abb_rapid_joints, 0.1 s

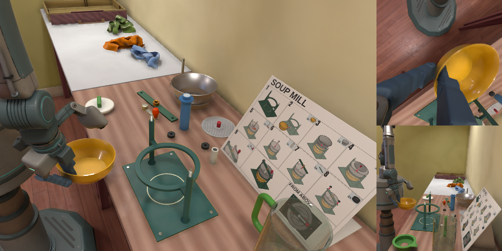R joints 88 39 135 51 16 -64, 95 -349 862, 21 8 -97, 94 24 22, 8. Torso joints 256. Camera -125 -855 1413, 66 45 -60, 61 -79 8
MoveAbsJ [88.2,38.8,134.9,51.4,16.0,-63.6], vmax, fine, tool0;
g_MoveTo 8.3;
Set_torso [256.0];

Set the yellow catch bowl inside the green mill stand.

MoveAbsJ [95.2,39.1,132.3,58.6,17.7,-59.6], vmax, fine, tool0;
g_MoveTo 0.2;
